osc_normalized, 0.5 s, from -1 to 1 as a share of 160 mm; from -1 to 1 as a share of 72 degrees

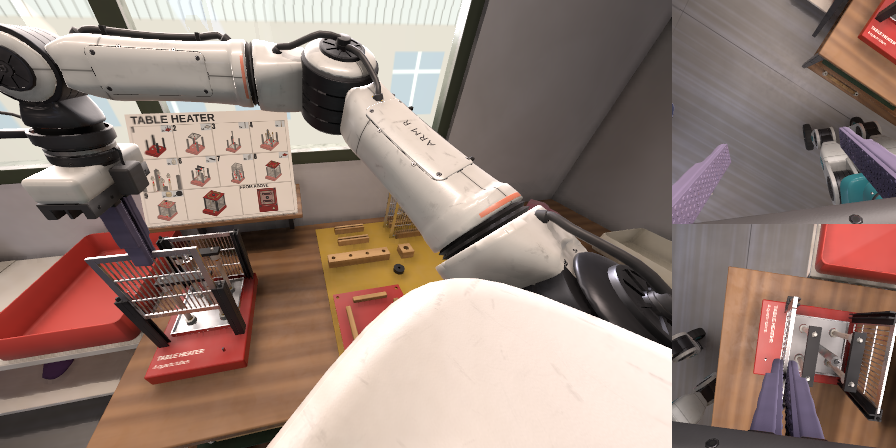R 540 -74 324, 6 7 -100, 75 -66 0, 4. L 379 330 474, 0 0 -100, 0 -100 0, 128. Base. Head -51 37. Camera 125 -68 589, 50 -62 -60, -78 -63 0

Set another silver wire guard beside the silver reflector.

[-0.004, -0.005, -0.512, 0.000, 0.000, 0.000, 1.00, 0.000, 0.000, 0.000, 0.000, 0.000, 0.000, -1.00, 0.000, 0.000, 0.000, 0.000, 0.000]
